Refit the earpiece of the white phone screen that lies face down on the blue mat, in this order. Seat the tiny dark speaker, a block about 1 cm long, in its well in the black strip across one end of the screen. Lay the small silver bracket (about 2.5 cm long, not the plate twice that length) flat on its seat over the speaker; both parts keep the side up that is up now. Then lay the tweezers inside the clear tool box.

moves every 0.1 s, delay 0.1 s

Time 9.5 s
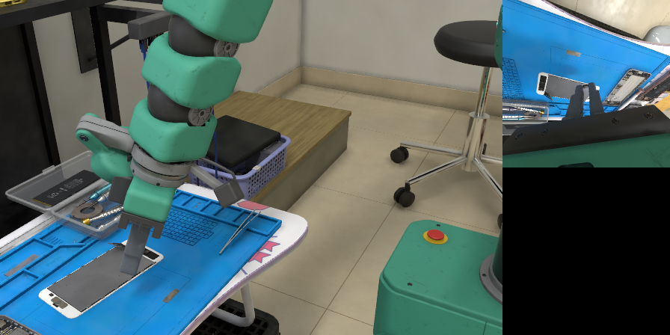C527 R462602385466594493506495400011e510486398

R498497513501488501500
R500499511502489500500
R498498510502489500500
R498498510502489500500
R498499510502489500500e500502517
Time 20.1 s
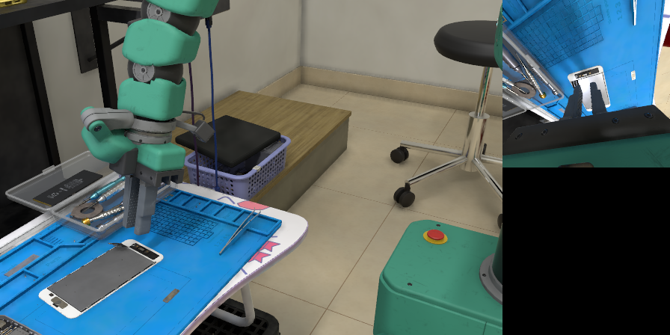C527 R459605407480596481568500426037e505489423

R507489485497524502500
R507495488498517501500
R505497490498513501500e504497490
R505497490498512500500
R505497489498512501500
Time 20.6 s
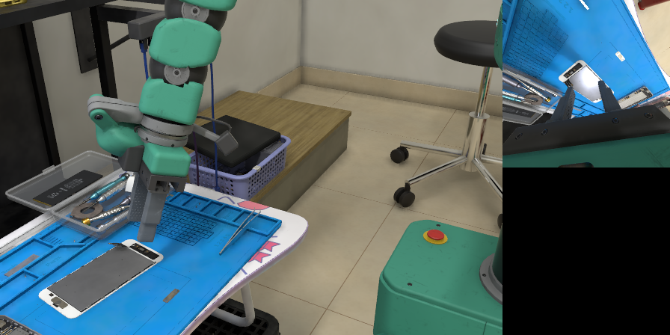C527 R463602400471595486538498407044e506484417

R505498491499511501500
R507498490499515498500
R511500485498524492500
R515502481498531487500
R516503479498534484500
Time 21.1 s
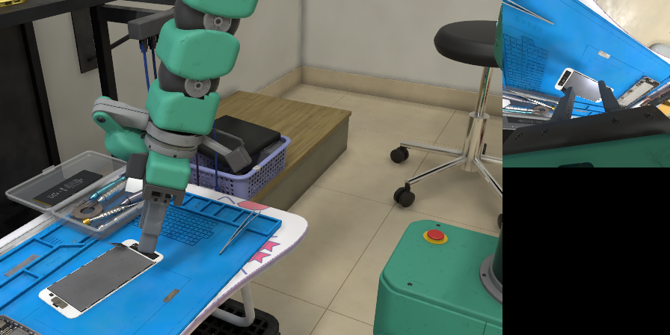C527 R467602394474596494504495400044e508483402

R516505480499533483500
R514509483499531484500
R512512487499525486500
R506514492499514492500
R503515496
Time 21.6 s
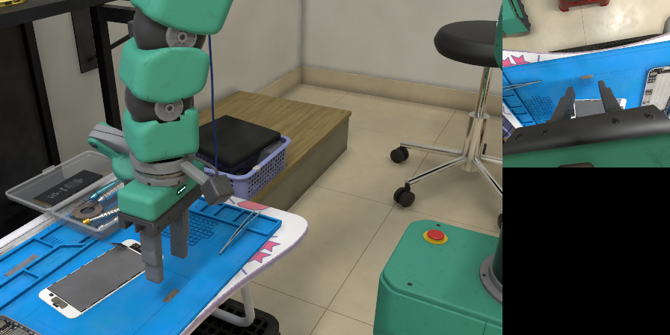C527 R474607385500600501451501413044e505491398

R501508498
R500501500
Re499498497
hold
hold
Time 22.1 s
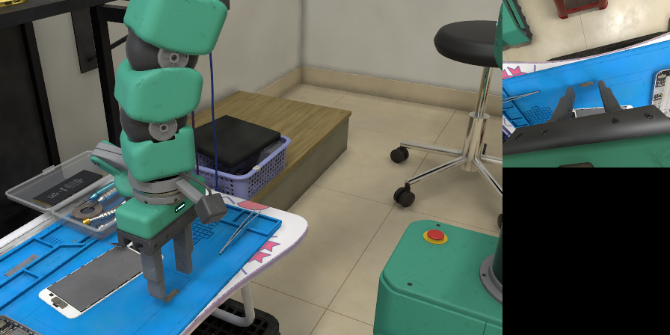C527 R475610384501600500450500414044e504493397

hold
hold
hold
hold
R500504499500500501488
R500509500
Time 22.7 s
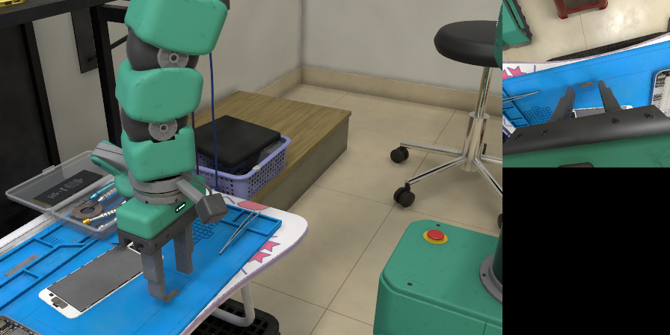C527 R474611384500600500450500414044e504493397

R500510500
R500508500
R501506500
R501503501
R501501501
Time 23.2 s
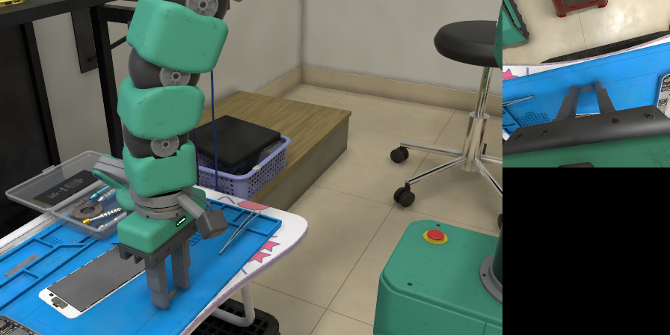C527 R474615384500600500450500413032e504497397

R501501500
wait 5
R501500500
hold
hold
R500500500500499500497
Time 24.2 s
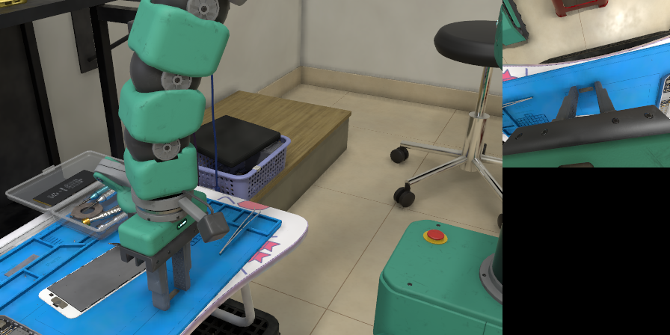C527 R474616384500600500450500413032e504498397

hold
R500499500500500500500
hold
R500499500500500500497
hold
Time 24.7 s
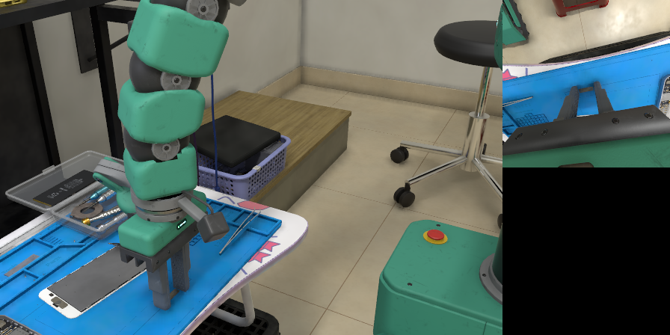C527 R474616384500600500450500413026e504498397

R500499500500500500497
hold
R500499500500500500497
R500499500500500500509
R500498500
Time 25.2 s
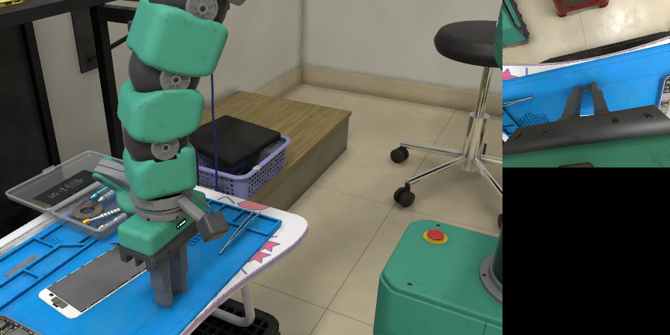C527 R474616384500600500450500413028e504498397

R501497500
R501497499
R501498499500501500500
hold
R501500500499501500500
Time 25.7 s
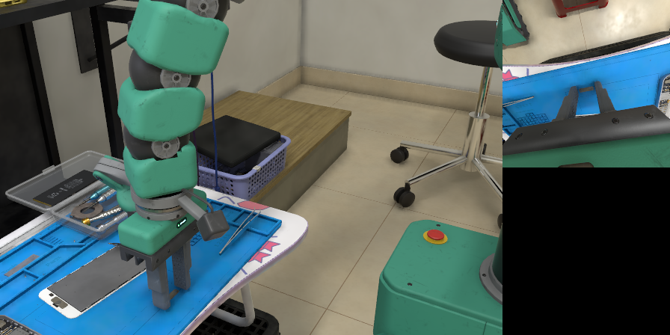C527 R474615384500600500450500414032e504497396

R501501500
R500501500
hold
hold
R500500500500500500497
hold
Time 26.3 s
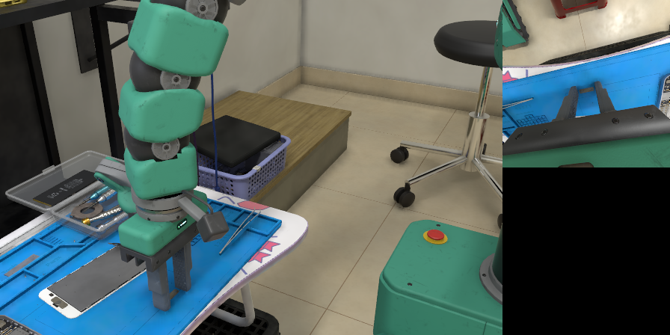C527 R474616384500600500449500414032e504498397

R500499500
R500499500500500500497
hold
R500499500500500500497
hold
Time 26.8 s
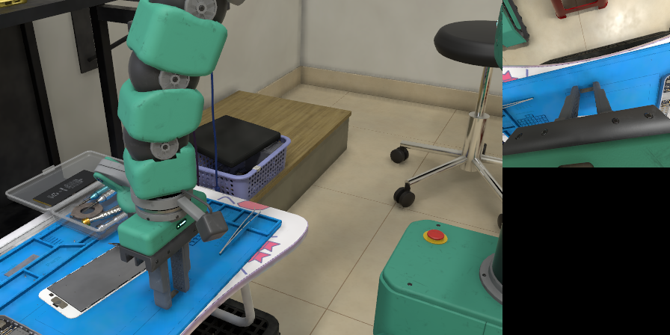C527 R474616384500600500449500414023e504498397

R500499499500500500497
hold
R501499500500500500512
R501498500
R500496500
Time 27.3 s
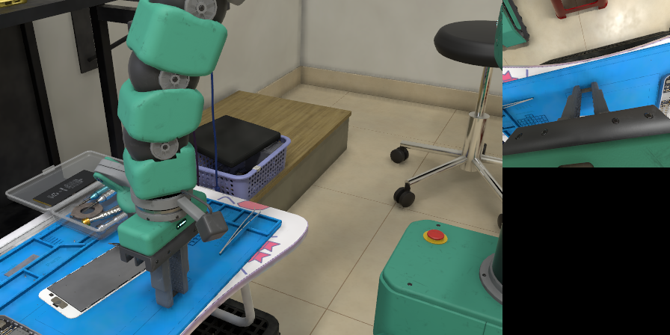C527 R474615384501600500449500414025e504498397

R500497500500500501500
hold
R500500500
hold
R500500500
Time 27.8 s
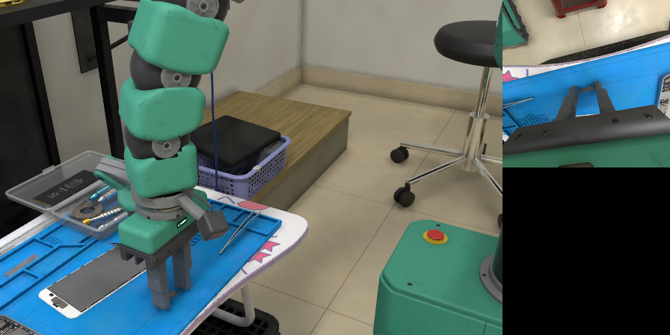C527 R474615384500600500449500414032e504497397

R500501500
hold
hold
R501499500500500500497
hold
hold
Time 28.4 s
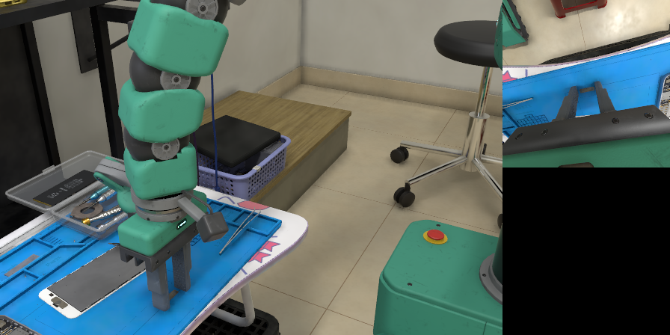C527 R474616384500600500449500414029e504498397

R500499500500500500497
hold
R500500500500500500497
R500499500
R500499500500500500497
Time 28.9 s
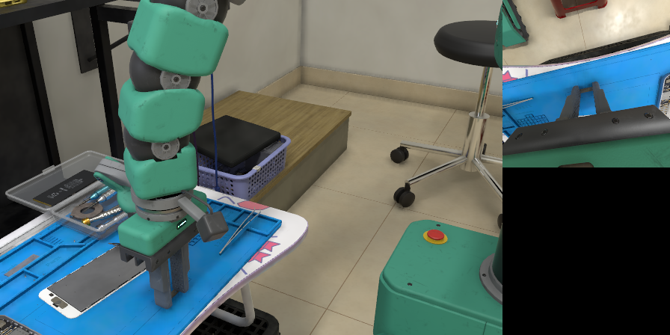C527 R474616384500600500449500414021e504498397

hold
R501499500500500500497
hold
R500499500500500500497
hold
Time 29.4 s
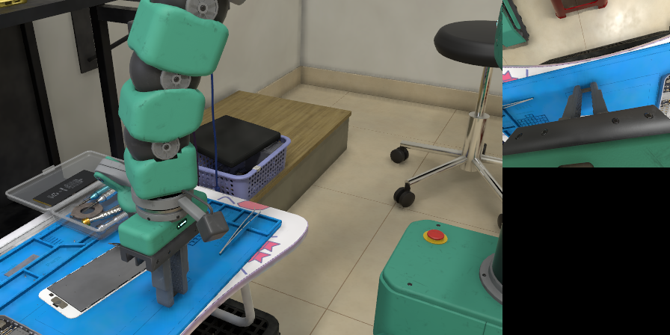C527 R474616384500600500449500414015e504498397

R500498500500500500517
hold
R500497500
R500498499
R500499499
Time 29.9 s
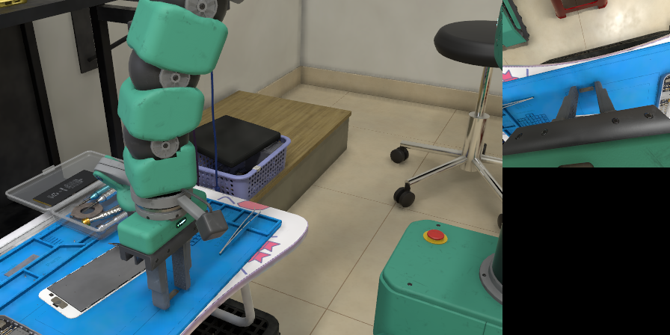C527 R474615384500600500449500414032e504497397

R500500500
R500501500
hold
R501500500
hold
hold
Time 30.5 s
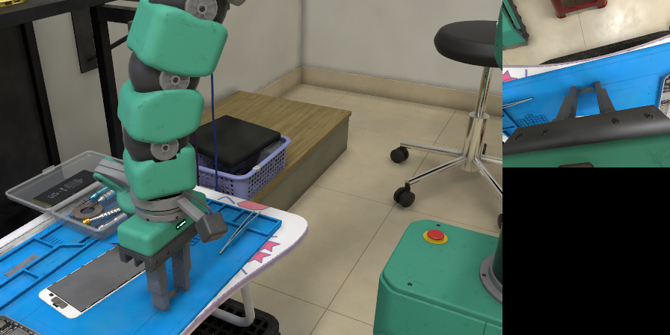C527 R474616384500600500449500414032e504498397

R500500500500500500497
hold
R500499500
hold
R500499499500500500497
hold
R500499500500500500497
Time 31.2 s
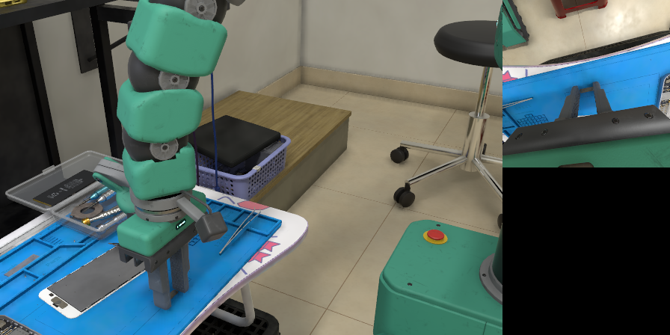C527 R474616384500600500449500414023e504498397

hold
R500499500500500500497
R500499500500500500509
R500498500
R500497500
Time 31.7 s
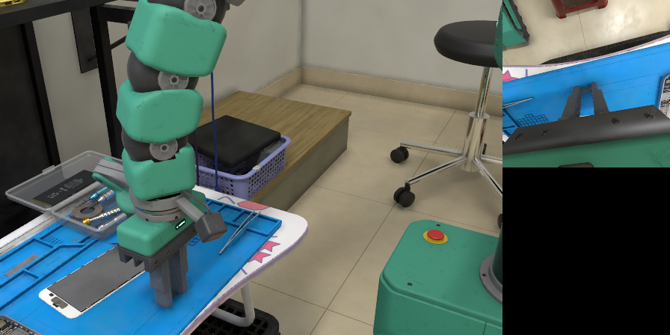C527 R474615384500600500449500414020e504498397

R500497500
R500498500500500501500
R500499500
R500500500
R500501501
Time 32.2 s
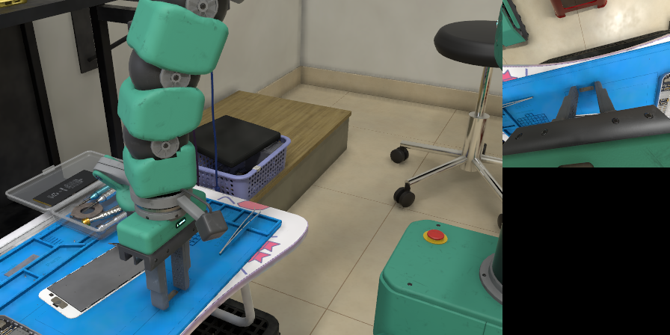C527 R474615384500600500449500414032e504497397

R501501501
R501500500
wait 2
R500500500500500500497
hold
R500499500500500500496
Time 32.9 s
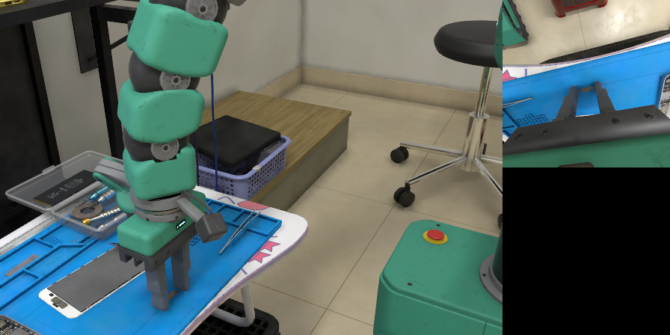C527 R474616384500600500449500414028e504498397

hold
R500499500500500500497
hold
R500499500500500500497
hold
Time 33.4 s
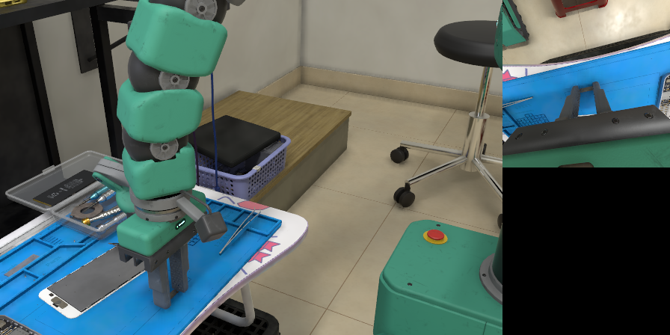C527 R474616384500600500449500414022e504498397

R500499500500500500497
R500499500500500500510
R500498500
R500497499
R501497499
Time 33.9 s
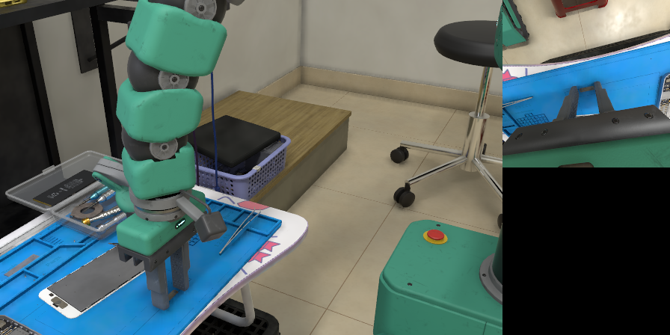C527 R474615384500600500449500414032e504498397

hold
hold
R500500500
R500501500
R501501500
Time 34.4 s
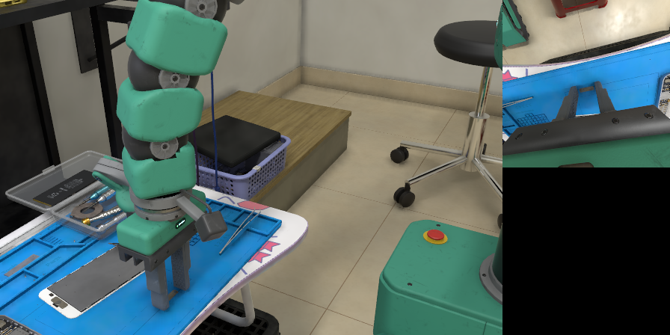C527 R474615384500600500449500414032e504498397

R501500500
hold
hold
R500500500499500500497
hold
R500499500500500500500
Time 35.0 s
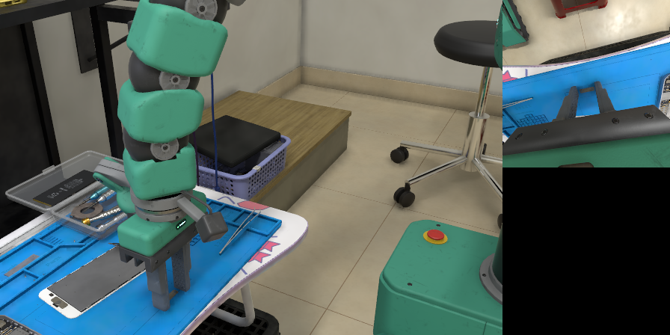C527 R474616384500600500449500414029e504498397

R500499499501500500497
hold
R500499500500500500497
hold
hold
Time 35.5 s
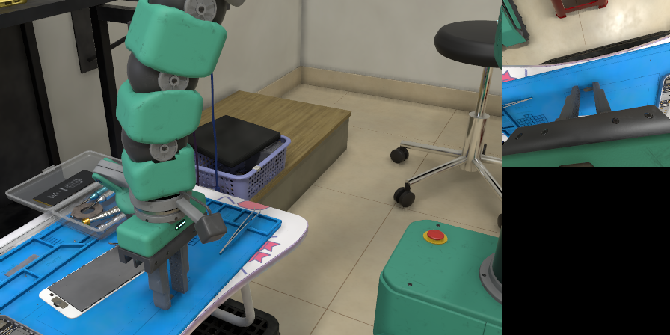C527 R474616384501600500449501414023e504498397

R500499500500500501497
R500499500500500501509
R501498500
R501497500
R500497500
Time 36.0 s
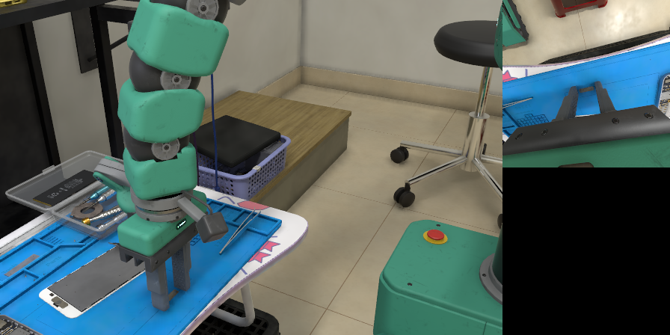C527 R474615384500600500449500414032e504497396

hold
R500500501
R500501500
R500501500
R500501500
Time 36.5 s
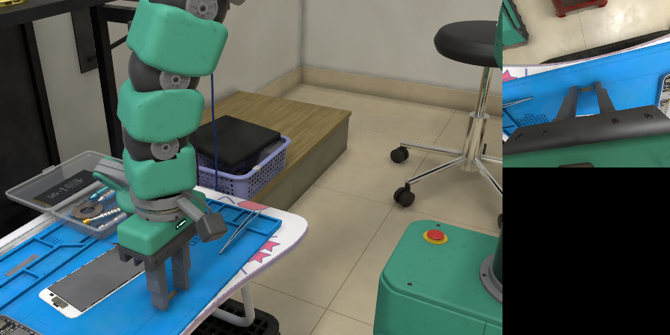C527 R474616384500600500449500414032e504498396

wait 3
R500500500
hold
hold
R500500500499501500497
hold
R500500500500500501500
R500499499500500500497
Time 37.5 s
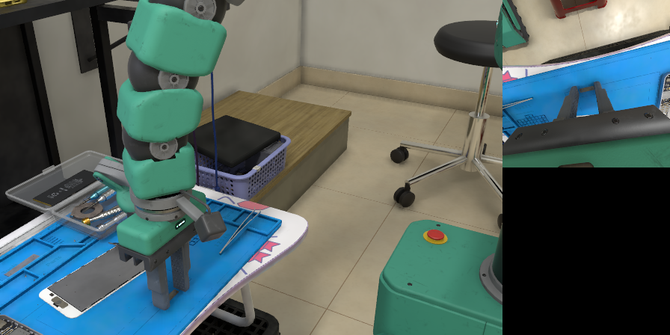C527 R474616384500600500449500414027e504498397

R500499499500500500500
R500499500500500500497
hold
R500499500500500500497
hold
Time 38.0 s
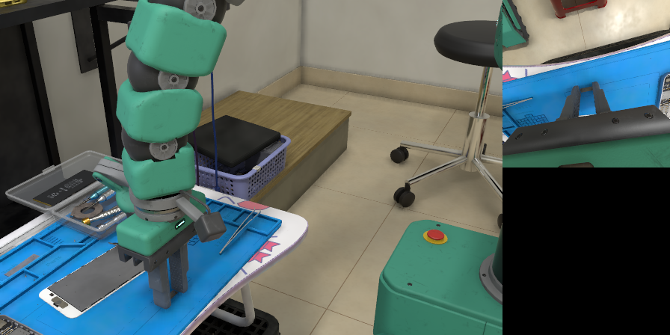C527 R474616384500600500448500414021e504498397

R500499500500500500497
R500499500500500501512
R501498500
R501496500
R501497500500499500500
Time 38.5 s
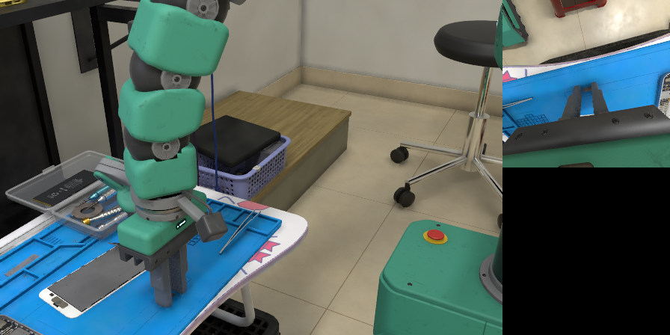C527 R474615384499600500449500414033e504497397

R500499499
R500500499
R501500500
R501501500
R500501500
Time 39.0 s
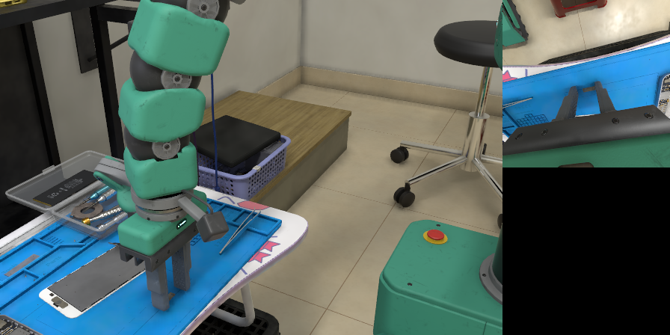C527 R474616384499600500449500414033e504498397

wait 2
R500498500
R500496500
R499497498500499500500
R498499496501498500500
hold
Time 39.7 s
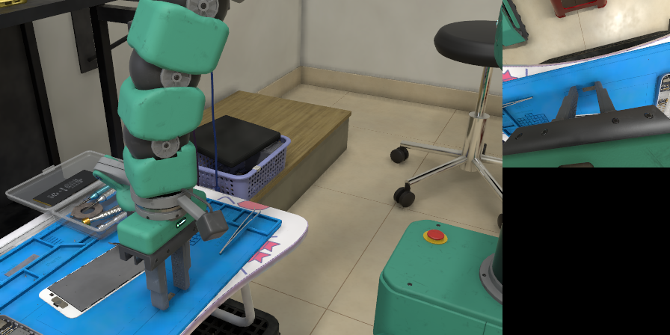C527 R474615383500600500450500413033e504498396

R499500499
R499500500
R499501500
hold
hold
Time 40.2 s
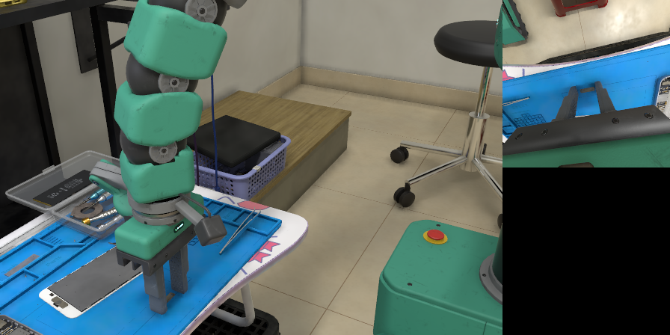C527 R474616383500600501451500413033e504498396

R500499500
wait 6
R500500500499500500497
hold
R500499499500500500497
R500499500
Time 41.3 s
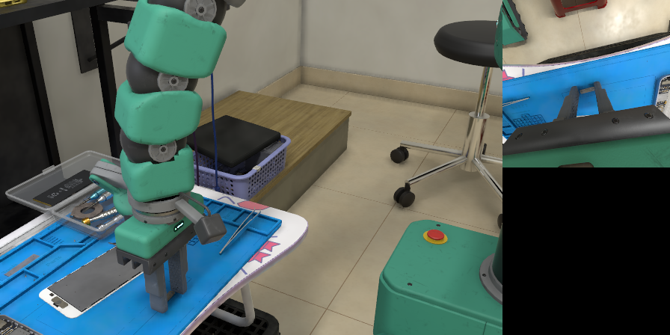C527 R473616383500600500451500413027e504498396

R500499500500500500497
hold
R500499500500500500497
hold
R500499500500500501497
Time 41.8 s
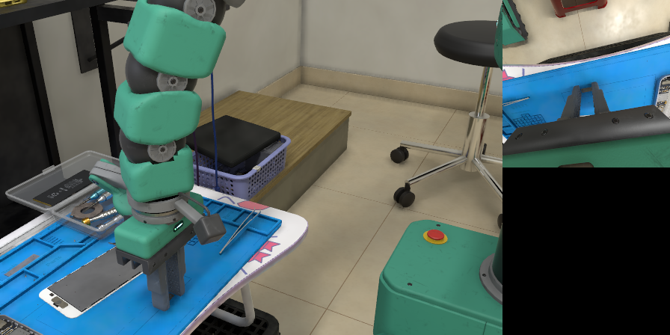C527 R473616383500600500451500413021e504498396

R500499500500500501511
R501498500
R501496500
hold
R500499500501501499500
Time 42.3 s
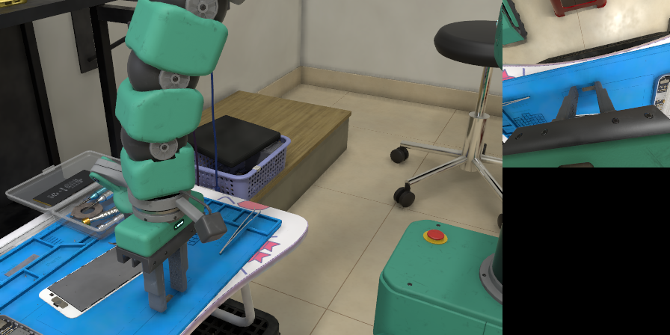C527 R473615383499600500451499413032e504497396

hold
R500500500
R500500500
R500501500
hold
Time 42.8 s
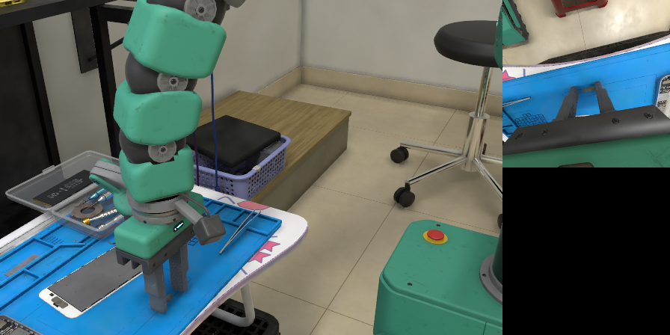C527 R474616383500600501450501413032e504498396

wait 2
R500498500
R500496499
R498496497
R497498496
R498500498
